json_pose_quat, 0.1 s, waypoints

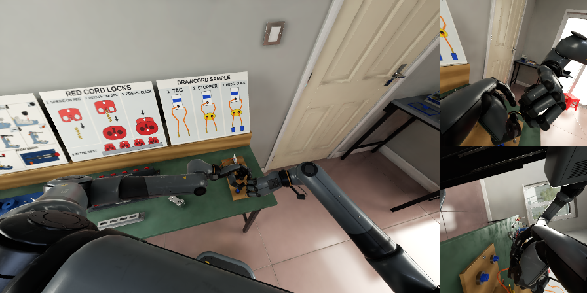R 428 -25 879, 28 63 -73, -74 62 25, 0, tips 17 37 108, 24 51 109, 6 45 64, -14 43 57. L 440 -13 883, -23 -76 -60, -92 38 -13, 5, tips 17 -31 108, 25 -61 109, 6 -44 75, -13 -40 67. Base. Head 15 49. Camera 126 20 1455, 64 17 -75, 26 -97 0
{"right": {"position": [0.428, -0.025, 0.879], "rotation": [0.267, -0.353, 0.860, 0.255], "gripper": 0.000, "thumb": [0.017, 0.037, 0.108], "index": [0.024, 0.051, 0.109], "middle": [0.006, 0.045, 0.064], "ring": [-0.014, 0.043, 0.057]}, "left": {"position": [0.440, -0.013, 0.883], "rotation": [0.334, 0.472, -0.760, 0.295], "gripper": 0.005, "thumb": [0.017, -0.031, 0.108], "index": [0.025, -0.061, 0.109], "middle": [0.006, -0.044, 0.075], "ring": [-0.013, -0.040, 0.067]}, "base": [0.000, 0.000, 0.000], "head": [0.260, 0.850]}

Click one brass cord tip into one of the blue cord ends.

{"right": {"position": [0.428, -0.026, 0.879], "rotation": [0.263, -0.352, 0.862, 0.253], "thumb": [0.018, 0.043, 0.105], "index": [0.023, 0.046, 0.106], "ring": [-0.013, 0.042, 0.057]}, "left": {"rotation": [0.332, 0.471, -0.763, 0.292], "gripper": 0.000, "thumb": [0.017, -0.035, 0.108], "index": [0.025, -0.057, 0.109], "middle": [0.006, -0.044, 0.074]}, "head": [0.254, 0.850]}
